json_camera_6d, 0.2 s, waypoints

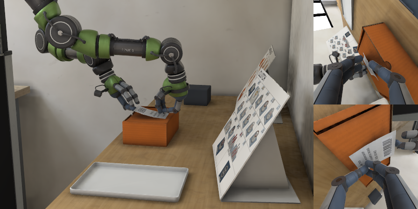R 26 18 1598, -32 65 69, -74 -63 25, 0, tips 0 -3 143, 12 7 146, -12 4 147. L -83 2 1610, 63 60 -50, -5 67 74, 13, tips 0 15 146, 12 -15 147, -12 -15 147. Base. Camera 1367, -1 -97 -23
{"right": {"position": [0.026, 0.018, 1.598], "rotation": [-0.590, 0.430, -0.683, -0.740, -0.626, 0.245], "gripper": 0.000, "thumb": [0.000, -0.003, 0.143], "index": [0.012, 0.007, 0.146], "middle": [-0.012, 0.004, 0.147]}, "left": {"position": [-0.083, 0.002, 1.610], "rotation": [-0.778, 0.437, -0.451, -0.054, 0.669, 0.741], "gripper": 0.013, "thumb": [0.000, 0.015, 0.146], "index": [0.012, -0.015, 0.147], "middle": [-0.012, -0.015, 0.147]}, "base": [0.000, 0.000, 0.000]}

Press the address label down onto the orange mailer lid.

{"right": {"position": [0.026, 0.038, 1.602], "rotation": [-0.590, 0.431, -0.683, -0.741, -0.625, 0.246], "gripper": 0.000, "thumb": [0.000, -0.002, 0.143], "index": [0.012, 0.004, 0.145], "middle": [-0.012, 0.003, 0.146]}, "left": {"position": [-0.083, 0.002, 1.610], "rotation": [-0.778, 0.437, -0.451, -0.054, 0.669, 0.741], "gripper": 0.013, "thumb": [0.000, 0.016, 0.145], "index": [0.012, -0.014, 0.146], "middle": [-0.012, -0.015, 0.147]}, "base": [0.000, 0.000, 0.000]}
